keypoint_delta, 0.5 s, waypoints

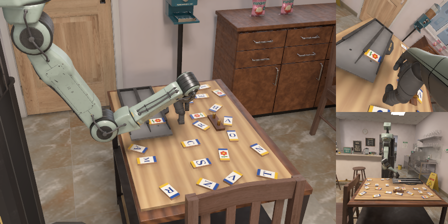R 57 847 1337, 5 100 4, -12 -3 99, 31, tips 21 22 131, 21 91 132, 8 52 90, -13 48 79. Base. Camera 944, 1 52 85, 100 -1 0

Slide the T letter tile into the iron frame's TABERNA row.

R632443385514498491534498501t500500500i500501500m500500500r500500500 B500500500
